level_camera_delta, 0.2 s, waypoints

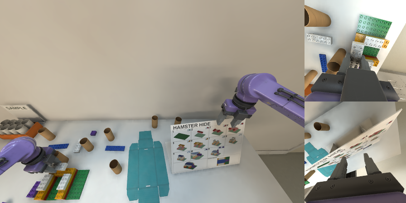R 346 410 298, 0 100 0, 97 0 -23, 51. L -495 608 173, 0 100 0, 5 0 -100, 30. Base. Camera 718, 0 68 74, 100 0 0

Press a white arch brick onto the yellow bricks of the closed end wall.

R500500500500500500501 L502512495500502500490 B500500500
